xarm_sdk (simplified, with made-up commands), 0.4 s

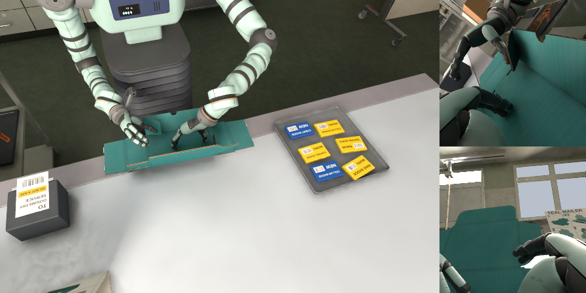R 492 -81 841, 60 71 -37, 76 -37 53, 81, tips 14 -11 102, 18 89 104, 3 89 105. L 520 35 793, 7 -3 -100, 10 100 -2, 81, tips 13 9 103, 18 -89 104, 3 -90 106. Base. Camera 1071 -91 1541, -55 23 -81, 34 94 3
right.set_servo_cartesian([491.6, -80.6, 841.2, 125.2, -49.5, 111.6])
right.set_gripper_position(850)
right.move_thumb(14.4, -10.6, 102.5)
right.move_index(17.6, 89.1, 104.2)
right.move_middle(3.5, 89.4, 105.0)
left.set_servo_cartesian([519.9, 35.3, 793.2, -178.6, 4.3, 174.6])
left.set_gripper_position(850)
left.move_thumb(13.0, 8.6, 102.9)
left.move_index(17.8, -89.2, 104.2)
left.move_middle(3.5, -89.6, 105.7)
base.move(0.0, 0.0, 0.0)

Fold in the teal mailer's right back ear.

right.set_servo_cartesian([518.4, -147.3, 840.0, 132.7, -53.5, 107.0])
right.set_gripper_position(844)
right.move_thumb(13.2, -10.3, 103.2)
right.move_index(17.6, 89.3, 104.5)
left.set_servo_cartesian([519.9, 36.2, 784.9, -179.4, 3.9, 174.6])
left.move_thumb(13.0, 5.6, 102.9)
left.move_index(17.3, -89.6, 104.1)
left.move_middle(3.5, -88.6, 105.7)
base.move(-0.1, 0.1, 0.0)
